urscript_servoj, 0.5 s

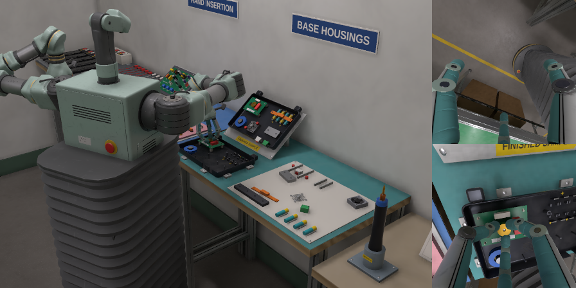R joints 88 5 -106 68 -122 101 5, 559 -40 824, 0 -19 -98, -89 -45 9, 18, tips 0 -17 147, 16 3 145, -13 11 147. L joints 113 97 -79 139 -127 151 -71, 219 422 1041, 0 0 -100, 56 -83 0, 142, tips 0 82 147, 71 -41 147, -71 -41 147. Torso joints 329. Base. Camera -1076 -988 1711, 78 44 -44, 48 -88 -2
servoj([1.5320, 0.0906, -1.8476, 1.1855, -2.1367, 1.7661, 0.0897]) # right
rq_move(224) # right
set_thumb([0.000, -0.017, 0.147]) # right
set_index([0.016, 0.003, 0.145]) # right
set_middle([-0.013, 0.011, 0.147]) # right
servoj([1.9785, 1.6844, -1.3762, 2.4175, -2.2232, 2.6341, -1.2437]) # left
rq_move(0) # left
set_thumb([0.000, 0.082, 0.147]) # left
set_index([0.071, -0.041, 0.147]) # left
set_middle([-0.071, -0.041, 0.147]) # left
set_torso([0.329])
set_base([0.000, 0.000, 0.0000])

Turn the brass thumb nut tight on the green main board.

servoj([1.5473, 0.0867, -1.8453, 1.1846, -2.1230, 1.7826, 0.0873]) # right
rq_move(204) # right
set_thumb([0.000, -0.023, 0.146]) # right
set_index([0.021, 0.007, 0.146]) # right
set_middle([-0.019, 0.013, 0.147]) # right
servoj([1.9782, 1.6872, -1.3746, 2.4178, -2.2242, 2.6359, -1.2474]) # left
set_base([0.000, 0.000, 0.0003])
